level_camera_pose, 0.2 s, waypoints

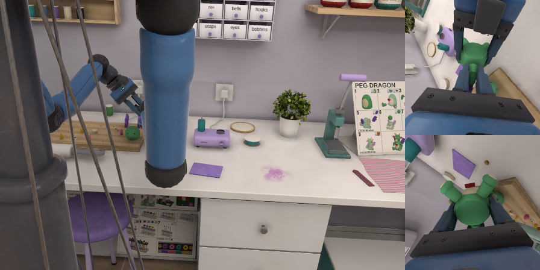R -169 502 1191, -11 54 83, -65 60 -47, 72. L -215 462 1207, 65 76 2, -66 58 -47, 21. Base. Camera 626, 1 42 91, 100 -4 0
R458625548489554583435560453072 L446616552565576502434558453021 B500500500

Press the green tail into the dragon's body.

R458625547489554584435560453062 L447617551565576502434558453000
